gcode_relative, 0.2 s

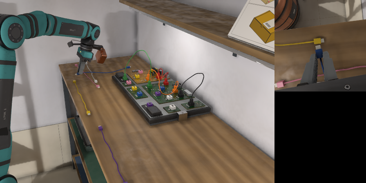R 676 291 59, -29 13 -95, 30 95 4, 13. Base. Camera -136 -1011 616, 63 66 -41, 72 -69 -1

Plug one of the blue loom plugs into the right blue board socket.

G91 G1 X-11.4 Y-47.6 Z20.8 A-0.9 B-5.6 C-2.8 S0.0
